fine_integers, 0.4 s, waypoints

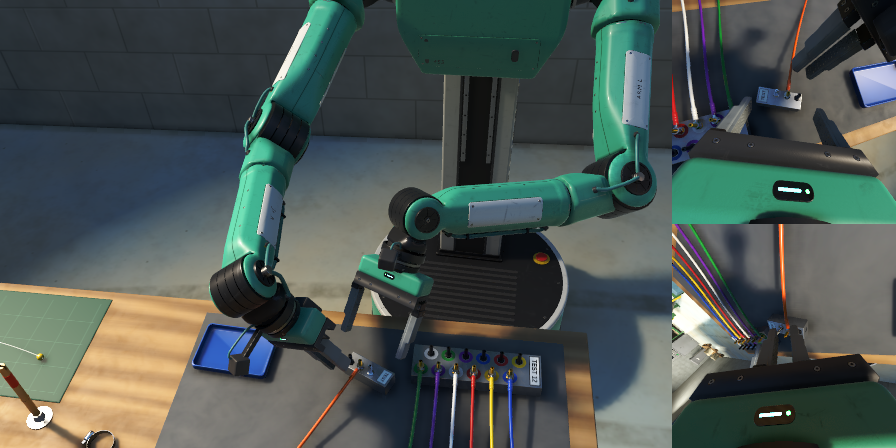R 793 -148 926, -7 55 -84, -31 -81 -50, 18. L 734 -99 919, 61 -23 -76, -36 -93 0, 92. Camera 1364 71 1812, -68 -23 -70, -23 97 -9
79276,-14783,92579,-25454,3738,2069,1836,73355,-9926,91937,27845,-5251,10324,9193

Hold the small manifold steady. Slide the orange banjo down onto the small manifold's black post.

79052,-14657,92697,-25452,3758,2072,1836,73228,-9933,92046,27846,-5259,10323,9193
